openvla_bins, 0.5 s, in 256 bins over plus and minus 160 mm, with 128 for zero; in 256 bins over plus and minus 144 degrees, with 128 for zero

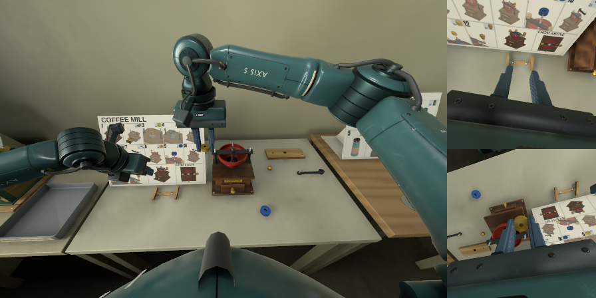R -49 -7 401, 1 75 66, -100 1 0, 22. L -253 71 473, 5 35 93, 100 6 -7, 31. Base. Head -2 41. Camera 557, 0 -75 -66

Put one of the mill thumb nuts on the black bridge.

136 105 216 128 120 121 2 124 130 128 128 127 127 71 128 128 128 128 128
